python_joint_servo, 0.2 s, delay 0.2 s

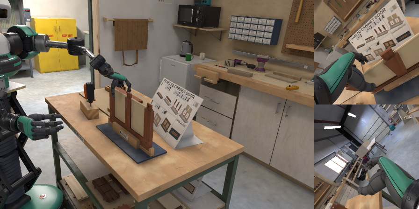R joints 95 54 -125 87 -49 -39 -123, 675 -264 298, 71 71 0, 71 -71 5, 71, tips 15 4 125, 24 90 125, 6 89 125, -10 40 66, -21 39 60. L joints 90 27 -93 66 47 -94 96, 636 248 241, 3 12 -99, -53 -84 -12, 74, tips 15 -3 124, 24 -91 125, 6 -92 125, -10 -41 66, -21 -40 59. Torso joints 379. Base. Camera 1289 -894 700, -34 87 -37, 92 38 6
right.servo_j([1.653, 0.948, -2.178, 1.511, -0.853, -0.688, -2.138])
right.gripper.move(0.071)
right.move_thumb(0.015, 0.004, 0.125)
right.move_index(0.024, 0.090, 0.125)
right.move_middle(0.006, 0.089, 0.125)
right.move_ring(-0.010, 0.040, 0.066)
right.move_little(-0.021, 0.039, 0.060)
left.servo_j([1.569, 0.472, -1.628, 1.152, 0.829, -1.636, 1.682])
left.gripper.move(0.074)
left.move_thumb(0.015, -0.003, 0.124)
left.move_index(0.024, -0.091, 0.125)
left.move_middle(0.006, -0.092, 0.125)
left.move_ring(-0.010, -0.041, 0.066)
left.move_little(-0.021, -0.040, 0.059)
torso.move(0.379)
base.move(0.000, 0.000, 0.000)

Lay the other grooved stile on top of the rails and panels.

right.servo_j([1.654, 0.947, -2.178, 1.512, -0.849, -0.689, -2.142])
right.move_index(0.024, 0.089, 0.125)
left.servo_j([1.619, 0.547, -1.552, 1.140, 0.898, -1.636, 1.540])
left.move_index(0.024, -0.092, 0.125)
